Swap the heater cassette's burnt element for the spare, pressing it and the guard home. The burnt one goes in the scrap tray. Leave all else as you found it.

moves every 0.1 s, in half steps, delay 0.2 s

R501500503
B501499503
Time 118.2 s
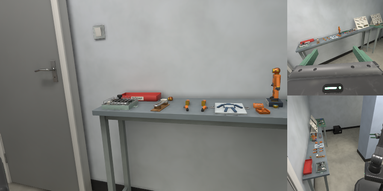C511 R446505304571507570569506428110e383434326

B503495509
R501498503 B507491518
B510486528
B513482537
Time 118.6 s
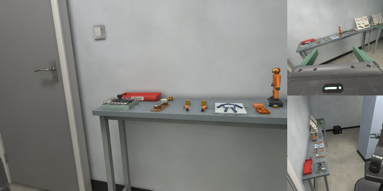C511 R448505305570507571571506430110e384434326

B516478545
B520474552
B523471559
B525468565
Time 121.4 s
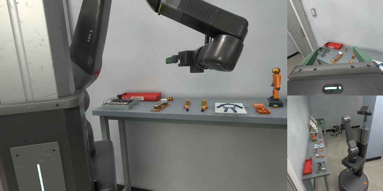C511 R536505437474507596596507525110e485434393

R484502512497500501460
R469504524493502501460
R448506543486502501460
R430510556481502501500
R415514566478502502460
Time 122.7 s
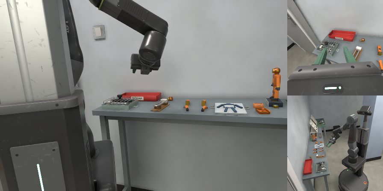C511 R493516471481541589598513515052e445422402

R413534569482506491500
R417534567484506487500
R421536564487504486500
R431540561490504490500
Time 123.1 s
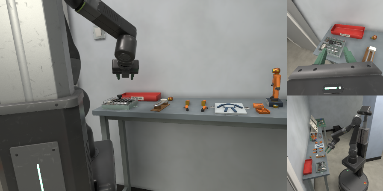C511 R474523486488554583599508509052e433422396

R444546559491504491500
R464544547494502494500
R483534532
R496520516500500500500
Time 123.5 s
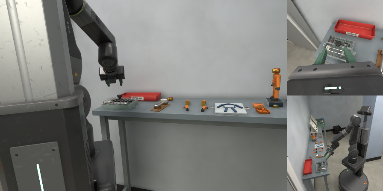C511 R460532499495561579600500506052e436422399

hold
hold
R500498500
hold
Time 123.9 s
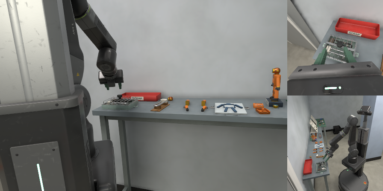C511 R459536501496562579600500505052e439422407

R502502505
R508510515
R515518528500502500500
R520526540
R519532542
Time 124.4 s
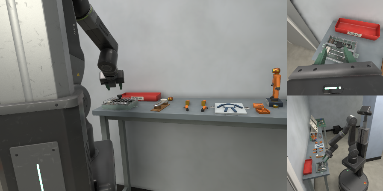C511 R460537504496562579600500505052e440422409

R511534535
R502532526
R500528521
R500524518
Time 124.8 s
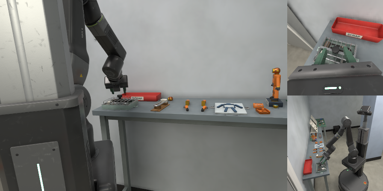C511 R464545512496562579600500505052e447425423

R499522515
R499518511
hold
hold
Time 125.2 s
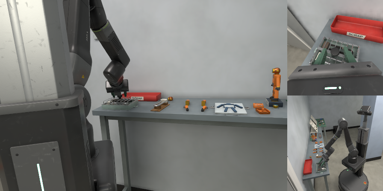C511 R464550516496562579600500505052e452428432

R498498499
hold
R498500499500500500462
hold
hold
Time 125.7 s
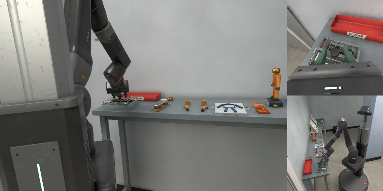C511 R464551516496562579600500505052e453428433

hold
hold
hold
hold
hold
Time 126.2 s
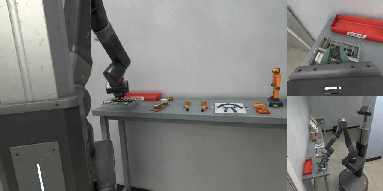C511 R464551516496562579600500505027e453428433

R500496500
R500488500
R500474500
R503450499
R521444495
R563452493
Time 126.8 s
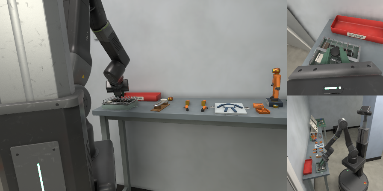C511 R464548517496562579600500505027e451427431

R602464491
R621476490
R624484489
R626488490
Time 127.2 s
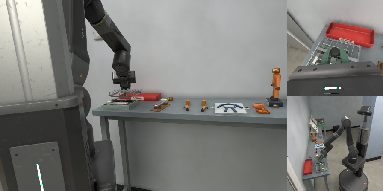C511 R476538516496562579600500505027e449425423

R626490490
R625490487
R625492487
R624494489
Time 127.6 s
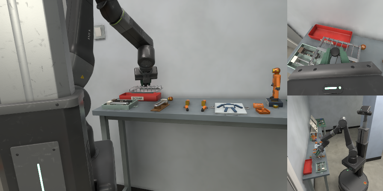C511 R504536514496562578600501505027e460428426

R626498490
R624498489
R624498489
R624500489
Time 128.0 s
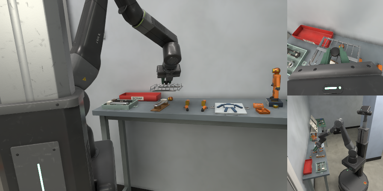C511 R532535511496562578600501505027e475433429

R624502489
R624502489
R624504489
R624508489
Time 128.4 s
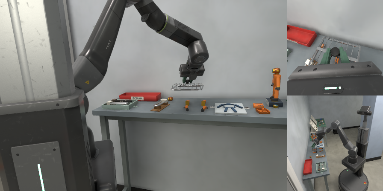C511 R559535509496562578600501505027e492443432

R624512489
R624514489
R612522489
R583542492
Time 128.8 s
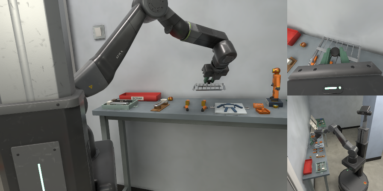C511 R587537507496562578600501505027e509458434

R552558496
R522560501
R503550499
R496534498
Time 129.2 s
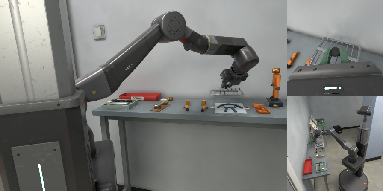C511 R606547505496562578600501505027e523476435

R498516499
R497506501
hold
hold
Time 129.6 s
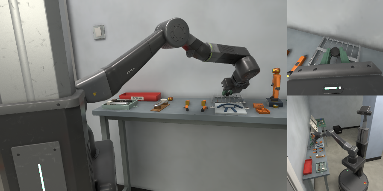C511 R607555505496562579600500505027e525480436

hold
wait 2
R496496500
hold
hold
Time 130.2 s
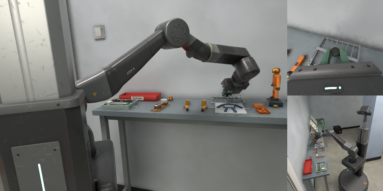C511 R607555505496562579600500505027e525481436

hold
R498498499500500500515
hold
hold
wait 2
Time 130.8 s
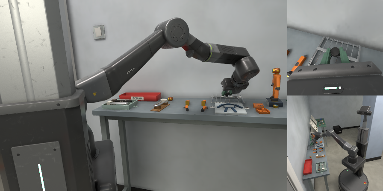C511 R606555505496562579600500505030e525480436

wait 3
R497480496
R495456493
R482430491498498499500
R463418494494494499500
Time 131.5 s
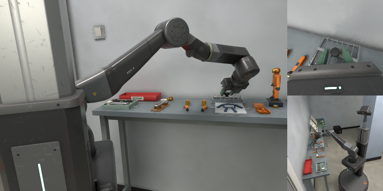C511 R606554505496562579600500505042e525479436

R424436503487486500500
R389466513480480499500
R374484519476476499500
R370488519476476499500
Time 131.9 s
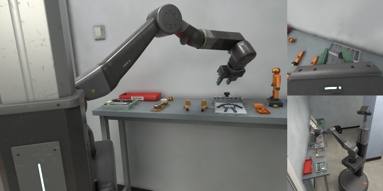C511 R598539504493565575600500510042e517467435

R371494517477476497500
R372496516478474495500
R373498517479474493500
R373498518479474493500
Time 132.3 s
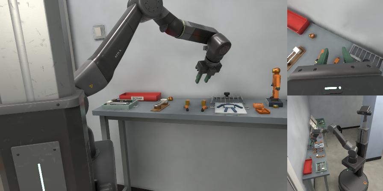C511 R570537508483577561596501526042e501453439

R371500517479472493500
R373502517480472491500
R374502515481474490500
R376502516482474488500
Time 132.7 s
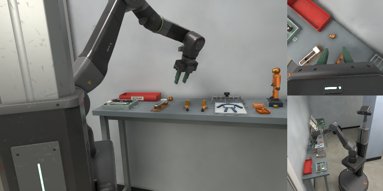C511 R543536512477587544589501545042e485443442

R376504516484472487500
R378504517484472487500
R378506517485472485500
R378508517485470485500
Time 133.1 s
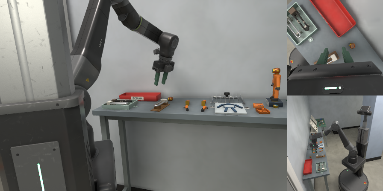C511 R516538515478594527579501562042e469437444

R378508517487470486500
R378510517490470485500
R380514518491470484500
R382516517491470484500
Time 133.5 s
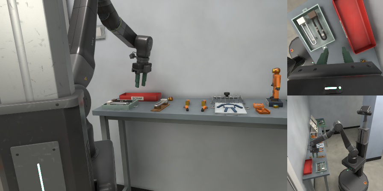C511 R489539519484598512563500577042e455434446

R385520516492470485500
R394526516494472486500
R428544512496480491500
R464558504497490496500
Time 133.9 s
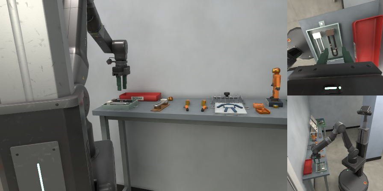C511 R464543523496600503544499590042e442433448

R489556499498496499500
R498544499
R501534498
R499526497
